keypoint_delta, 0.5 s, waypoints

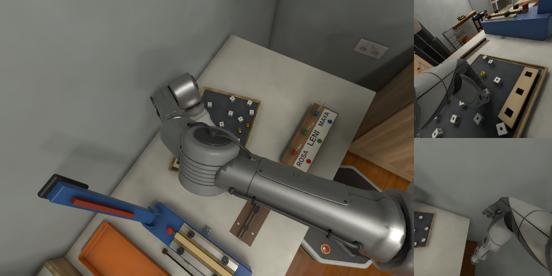R 186 317 532, 0 100 0, -64 0 77, 104, tips 9 -10 133, 25 112 135, 7 113 135, -11 113 131. L -109 748 254, -11 99 -9, -62 0 79, 4, tips 16 -35 134, 17 -63 136, 7 -48 73, -11 -44 65. Camera 778, -12 93 34, 99 13 0

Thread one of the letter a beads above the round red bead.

R500500500501500500501499500i500500500 L556444491503500494500501504t501492498i501507497m500500497r500498497
